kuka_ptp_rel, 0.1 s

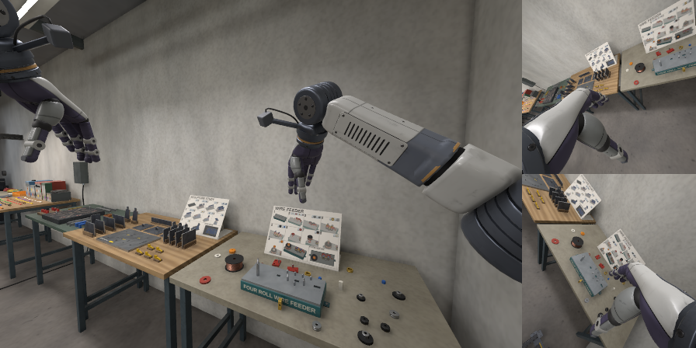R joints 128 17 -83 57 87 -97 40, 617 -105 481, 0 0 -100, 100 0 0, 96, tips 15 -12 123, 21 106 124, 4 106 125, -13 107 122, -28 104 102. L joints 154 39 -110 52 108 -100 11, 516 367 573, 0 0 -100, -100 0 0, 96, tips 15 12 123, 21 -106 124, 4 -106 125, -13 -107 122, -28 -104 102. Torso joints 636. Base. Head -1 4. Camera 143 -1 564, 100 -2 -7, -2 -100 0

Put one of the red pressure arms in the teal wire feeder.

R: PTP_REL {A1 -0.05, A2 0.15, A3 0.01, A4 0.05, A5 0.01, A6 0.04, A7 -0.06}
L: PTP_REL {A1 -0.03, A2 -0.15, A3 0.01, A4 -0.02, A5 0.01, A6 0.01, A7 0.08}
SET_base({forward 19.5, left -12.9, turn_left 3.70})
